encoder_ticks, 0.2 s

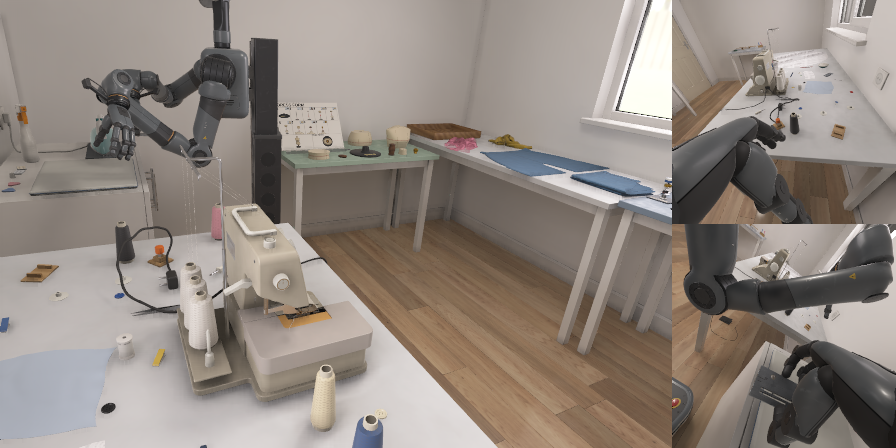R joints 44 39 -54 132 65 -72 -1, 379 68 949, -1 0 -100, 3 100 0, 23, tips 17 19 108, 26 72 109, 6 44 70, -13 41 62. L joints 11 -4 13 124 -53 -115 97, 402 440 985, 41 22 -89, 61 -79 9, 96, tips 17 13 122, 29 -106 123, 6 -107 125, -18 -107 121. Torso joints 651. Base. Camera 71 1848 1312, -25 -89 -38, -97 25 6
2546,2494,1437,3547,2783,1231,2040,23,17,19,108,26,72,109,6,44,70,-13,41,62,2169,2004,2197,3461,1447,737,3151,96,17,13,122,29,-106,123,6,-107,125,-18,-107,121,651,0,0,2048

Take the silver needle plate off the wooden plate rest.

2547,2493,1437,3547,2782,1230,2041,8,18,22,107,26,69,108,6,44,70,-13,41,62,2169,2004,2198,3462,1448,737,3150,96,17,13,122,29,-106,123,6,-107,125,-18,-107,121,651,0,0,1988
